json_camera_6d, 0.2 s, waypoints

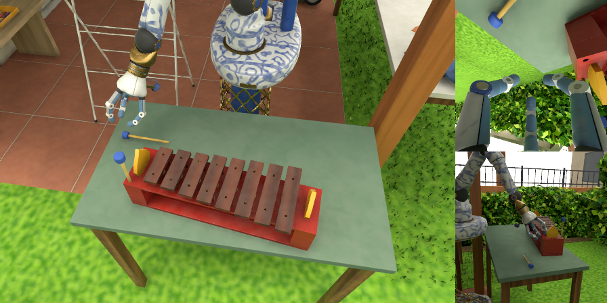R -328 -104 992, -42 84 36, 32 50 -80, 45, tips 0 -30 146, 27 16 146, -26 15 146. Base. Camera 901, 0 -61 -79
{"arm": {"position": [-0.328, -0.104, 0.992], "rotation": [0.850, 0.219, 0.478, 0.321, 0.504, -0.802], "gripper": 0.045, "thumb": [0.000, -0.030, 0.146], "index": [0.027, 0.016, 0.146], "middle": [-0.026, 0.015, 0.146]}, "base": [0.000, 0.000, 0.000]}

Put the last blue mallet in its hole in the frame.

{"arm": {"position": [-0.336, -0.108, 1.015], "rotation": [0.799, 0.013, 0.601, 0.480, 0.589, -0.650], "gripper": 0.045, "thumb": [0.000, -0.030, 0.146], "index": [0.026, 0.016, 0.146], "middle": [-0.026, 0.015, 0.147]}, "base": [0.000, 0.000, 0.000]}
